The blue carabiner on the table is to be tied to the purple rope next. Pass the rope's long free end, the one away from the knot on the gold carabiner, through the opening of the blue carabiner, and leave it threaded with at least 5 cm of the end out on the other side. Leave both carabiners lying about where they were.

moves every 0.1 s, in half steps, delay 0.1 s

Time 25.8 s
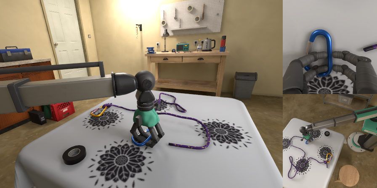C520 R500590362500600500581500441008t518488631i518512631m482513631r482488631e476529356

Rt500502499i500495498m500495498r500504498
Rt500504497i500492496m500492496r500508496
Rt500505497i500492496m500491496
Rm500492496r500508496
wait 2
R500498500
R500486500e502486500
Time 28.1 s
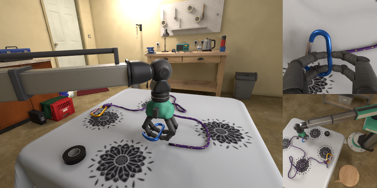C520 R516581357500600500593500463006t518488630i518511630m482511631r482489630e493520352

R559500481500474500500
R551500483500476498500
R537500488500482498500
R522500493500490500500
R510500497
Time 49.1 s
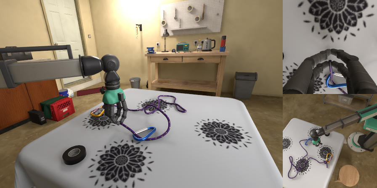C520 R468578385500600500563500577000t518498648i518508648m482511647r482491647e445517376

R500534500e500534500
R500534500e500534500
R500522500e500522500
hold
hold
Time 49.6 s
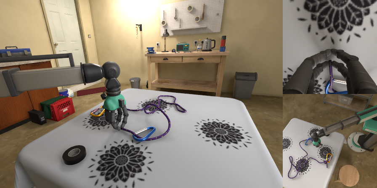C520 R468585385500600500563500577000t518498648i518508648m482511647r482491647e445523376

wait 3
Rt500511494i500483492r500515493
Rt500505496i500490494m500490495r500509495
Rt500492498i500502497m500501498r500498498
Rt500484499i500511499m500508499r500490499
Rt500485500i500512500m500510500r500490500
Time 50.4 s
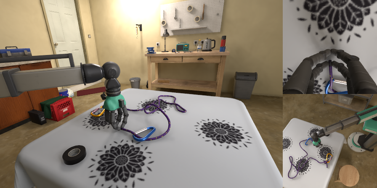C520 R468584385500600500563500577000t518493646i518509646m482512646r482489646e445523376

hold
Rm500504500
Rr500499500
hold
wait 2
R500496500
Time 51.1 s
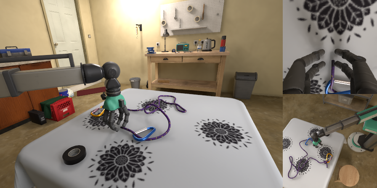C520 R468584385500600500563500577024t518480647i518520646m482520646r482480647e445523376

R500484500e500484500
R500468500e500468500
R500454500e500460500
R500446500e500456500
R500442500e500456500
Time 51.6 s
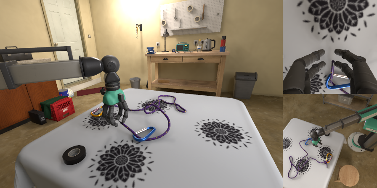C520 R468576385500600500563500577024t518480647i518520646m482520646r482480647e445514376

R500444500e500458500
R500444500e500458500
R500444500e500458500
R500450500e500458500
R500464500e500464500
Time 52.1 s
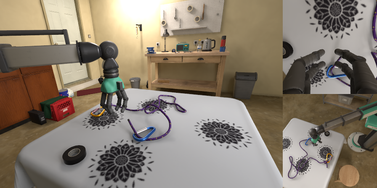C520 R468563385500600500563500577024t518480647i518520646m482520646r482480647e445502376

R500482500e500482500
hold
hold
hold
hold
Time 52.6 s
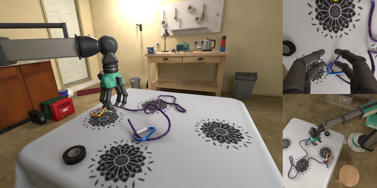C520 R468561385500600500563500577024t518480647i518520646m482520646r482480647e445500376

hold
hold
hold
hold
hold
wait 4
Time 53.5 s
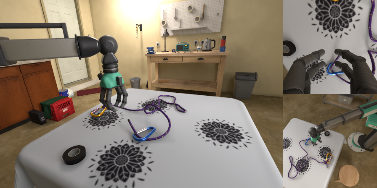C520 R468561385500600500563500577024t518480647i518520646m482520646r482480647e445500376

hold
hold
hold
hold
hold
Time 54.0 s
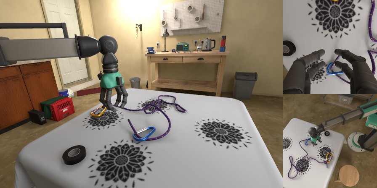C520 R468561385500600500563500577024t518480647i518520646m482520646r482480647e445500376

hold
hold
hold
hold
hold
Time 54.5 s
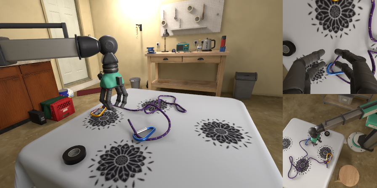C520 R468561385500600500563500577024t518480647i518520646m482520646r482480647e445500376

done
